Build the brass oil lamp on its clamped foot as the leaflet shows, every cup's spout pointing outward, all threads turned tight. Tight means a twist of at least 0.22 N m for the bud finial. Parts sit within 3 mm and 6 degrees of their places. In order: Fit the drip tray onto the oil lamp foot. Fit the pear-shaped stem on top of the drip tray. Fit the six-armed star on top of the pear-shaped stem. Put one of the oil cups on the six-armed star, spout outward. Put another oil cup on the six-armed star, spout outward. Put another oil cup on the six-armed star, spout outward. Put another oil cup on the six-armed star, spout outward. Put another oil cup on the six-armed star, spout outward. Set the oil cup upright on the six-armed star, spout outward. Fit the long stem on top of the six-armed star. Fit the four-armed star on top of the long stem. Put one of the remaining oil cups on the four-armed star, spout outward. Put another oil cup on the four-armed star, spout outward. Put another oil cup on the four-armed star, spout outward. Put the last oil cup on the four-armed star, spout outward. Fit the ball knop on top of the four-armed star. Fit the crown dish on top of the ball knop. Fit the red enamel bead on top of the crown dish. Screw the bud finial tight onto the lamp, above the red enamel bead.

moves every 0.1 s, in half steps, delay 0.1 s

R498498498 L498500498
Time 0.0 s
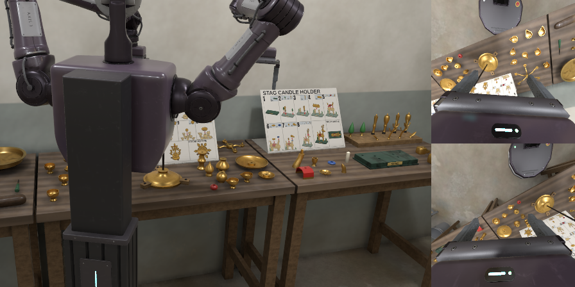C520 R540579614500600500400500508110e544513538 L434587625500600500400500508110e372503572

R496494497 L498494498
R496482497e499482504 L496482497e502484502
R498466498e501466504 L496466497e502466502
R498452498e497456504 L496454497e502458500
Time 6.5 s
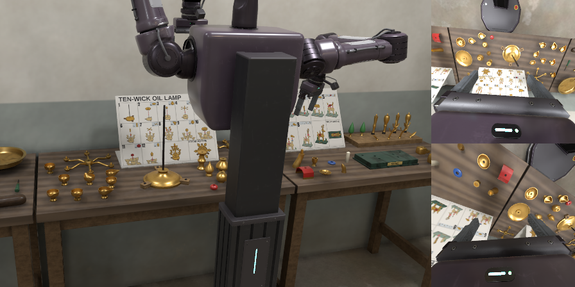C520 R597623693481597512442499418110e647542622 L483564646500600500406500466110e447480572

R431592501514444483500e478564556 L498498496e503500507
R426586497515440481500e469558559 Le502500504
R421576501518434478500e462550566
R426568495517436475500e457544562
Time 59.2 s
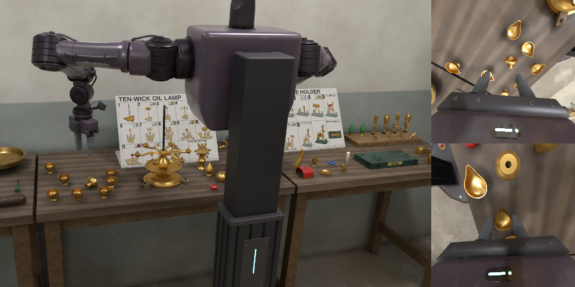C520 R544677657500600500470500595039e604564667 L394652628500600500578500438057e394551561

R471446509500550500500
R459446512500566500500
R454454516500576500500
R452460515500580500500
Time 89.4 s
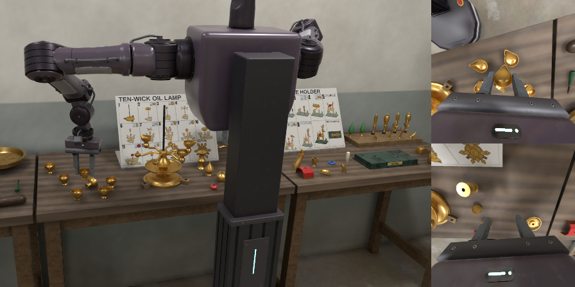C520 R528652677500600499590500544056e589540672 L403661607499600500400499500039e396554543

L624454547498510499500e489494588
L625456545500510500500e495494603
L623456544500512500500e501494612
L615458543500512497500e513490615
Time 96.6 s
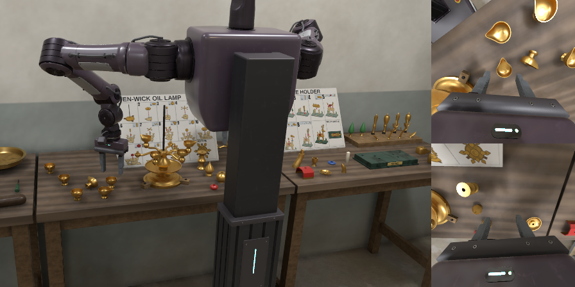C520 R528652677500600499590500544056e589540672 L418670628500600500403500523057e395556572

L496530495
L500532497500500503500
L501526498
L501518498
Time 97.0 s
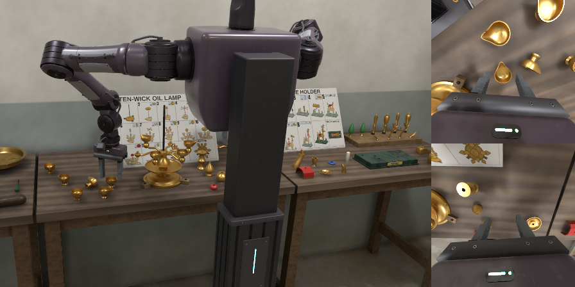C520 R528652677500600499590500544056e589540672 L417676627499600500403499523057e396559574

hold
hold
L501498498500500500473
hold
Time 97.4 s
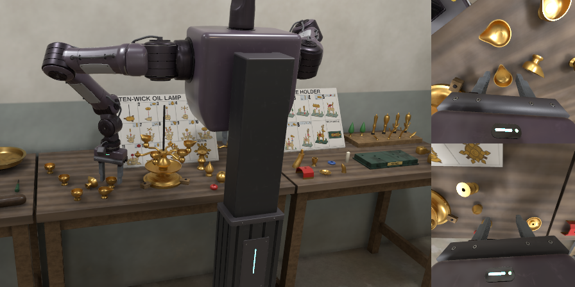C520 R528652677500600499590500544056e589540672 L417679627499600500403499523057e396560575

hold
hold
L503498500
hold
hold
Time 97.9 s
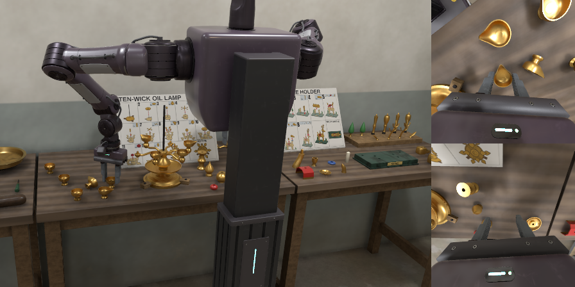C520 R528652677500600499590500544056e589540672 L417679627499600500403499523038e396560575

hold
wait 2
L504478498500502500500
L508456499500506500500e497480493
L524434497500522500500e497470493
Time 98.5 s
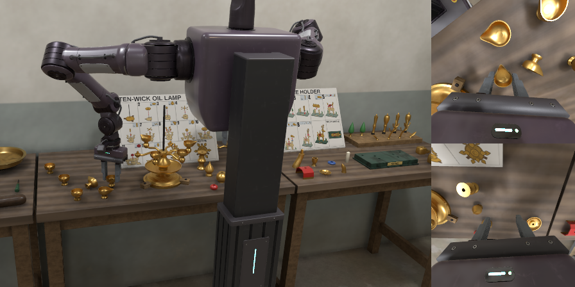C520 R528652677500600499590500544056e589540672 L417676627499600500403499524038e396559574

L542420496500542500500
L561410497500562500500
L574406499500576500500
L574416506499582502500
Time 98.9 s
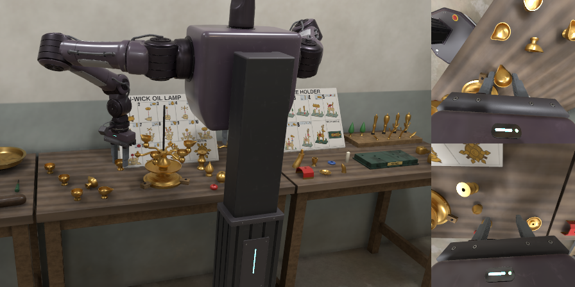C520 R528652677500600499590500544056e589540672 L428658627500600501418499558038e395552571

L569430517497580500500e512466553
L556450532497576500500e518468567
L543468546500568500500e519476563
L531484539500550500500
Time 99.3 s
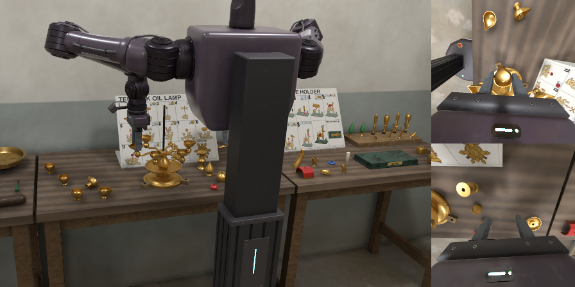C520 R528652677500600499590500544056e589540672 L441645632499600500465500594038e397545580

L519492526500530500500
L508494513501514498500
hold
hold
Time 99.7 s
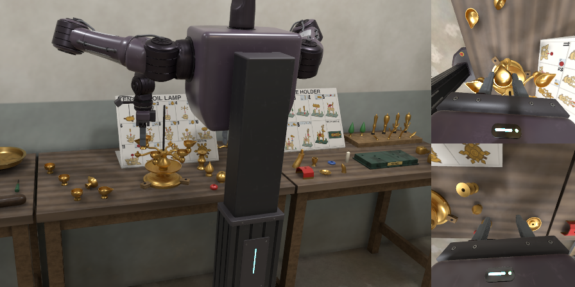C520 R528652677500600499590500544056e589540672 L444643638500600500485500599038e400543587

hold
hold
hold
L501500498
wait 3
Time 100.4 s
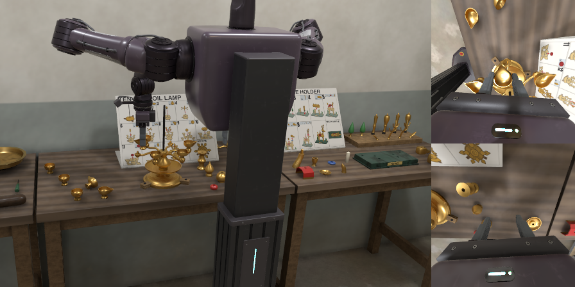C520 R528652677500600499590500544056e589540672 L444643638500600500485500599038e400544587

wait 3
L487502501499502502500
L474506506
L475508507
L485508504
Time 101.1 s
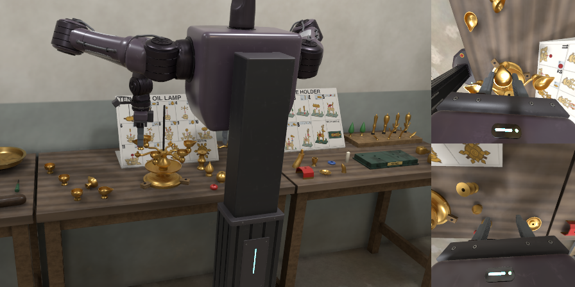C520 R528652677500600499590500544056e589540672 L441644638499600500486500599038e399544587

L493508500
L501508498
L503508500
L501510498
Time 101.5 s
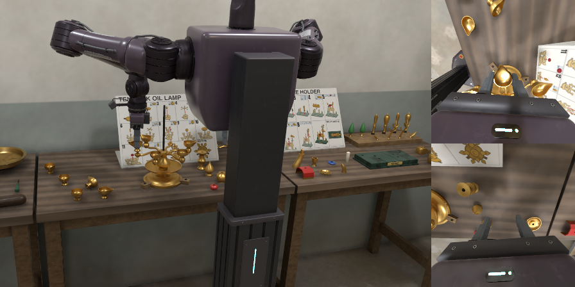C520 R528652677500600499590500544056e589540672 L439647639499600500486500599038e399545586

L501510498
L501510498
L501506498
hold
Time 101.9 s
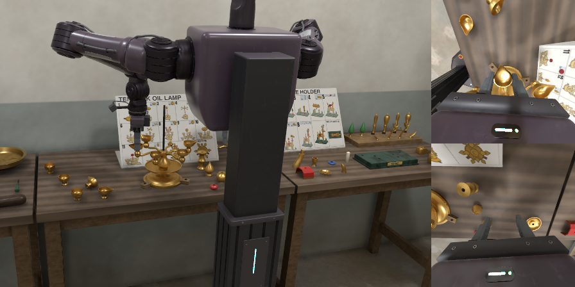C520 R528652677500600499590500544056e589540672 L439649639499600500486500599038e399546587

hold
L501500498500500500510
hold
hold
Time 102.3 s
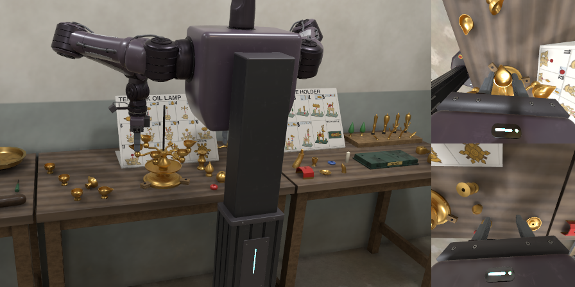C520 R528652677500600499590500544056e589540672 L439650639500600500486500599038e399546587

hold
hold
hold
L502488497
L502474497
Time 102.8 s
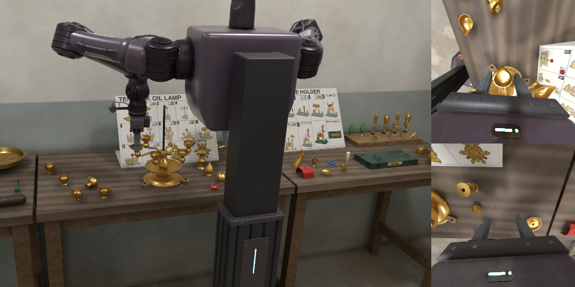C520 R528652677500600499590500544056e589540672 L439650639500600500486500599048e399546587

L495470497500496503500
L483478493500490507500
L467496488497482510500
L447516482496470516500e503500507
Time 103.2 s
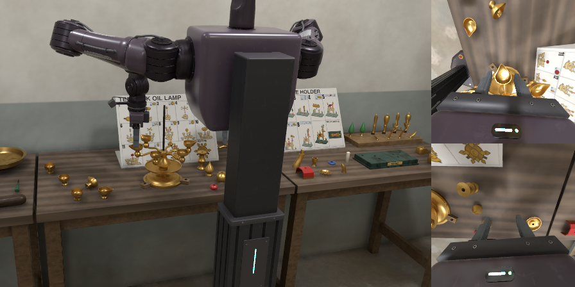C520 R528652677500600499590500544056e589540672 L437645638497600500482500598048e399544585

L430532474493460524500e506506516
L416542469489452526500e506514522
L408548466485448528525e511524533
L408550464482448529500e517528542
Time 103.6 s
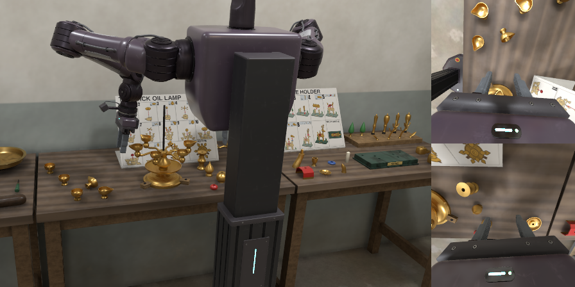C520 R528652677500600499590500544056e589540672 L422651633483598491455500589048e399546587

L417548465483452524500e519532543
L432542471483460520500
L452538478488472513500
L475534487493484507500
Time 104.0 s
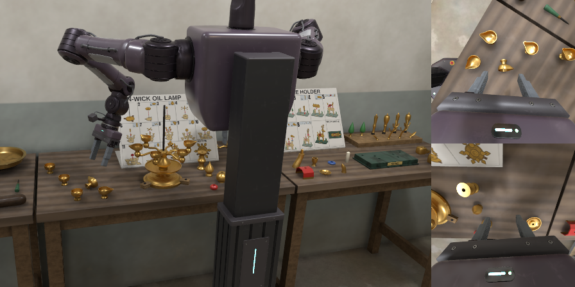C520 R528652677500600500590500544056e589540672 L404662626472591469426500567073e403552595

L490522493498492503500
L498510496499498502500
hold
hold
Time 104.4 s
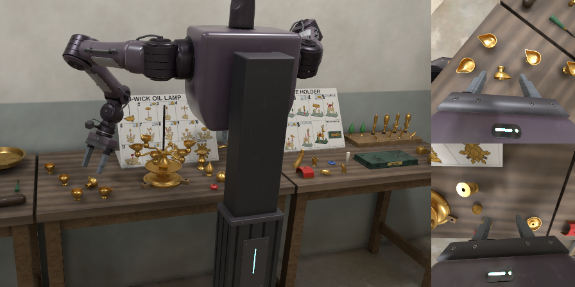C520 R528652677500600499590500544056e589540672 L400668625472589463420500561073e404556598

hold
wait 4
L501508498
L500522497
L498538496
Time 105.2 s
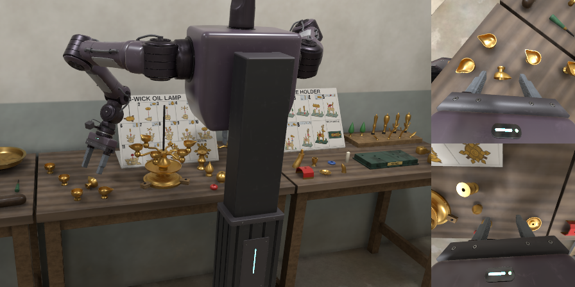C520 R528652677500600499590500544056e589540672 L400668625472589463421500561073e405557598

L498548496
L501544498
L501534498
L501524498
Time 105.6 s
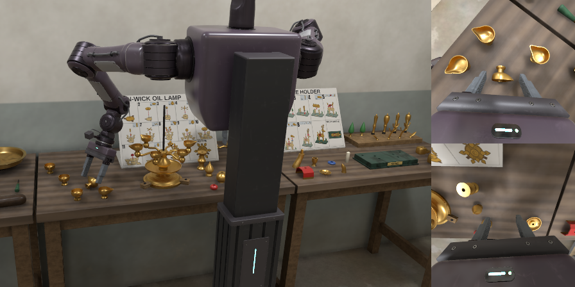C520 R528652677500600499590500544056e589540672 L399678624472589463421500561073e407563601

L502516497
hold
hold
L503498500500498500460
